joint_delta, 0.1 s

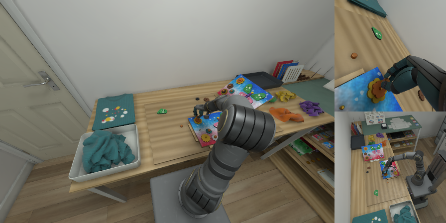R joints 52 11 15 115 45 41 -88, 436 -170 81, 1 0 -100, 95 32 0, 9, tips 14 28 104, 18 48 105, 3 49 105. Torso joints 451. Base. Camera 17 138 624, 67 -17 -72, -25 -97 0

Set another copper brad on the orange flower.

R513508492498501508479491t499507498i500497499m501495498 B500500500
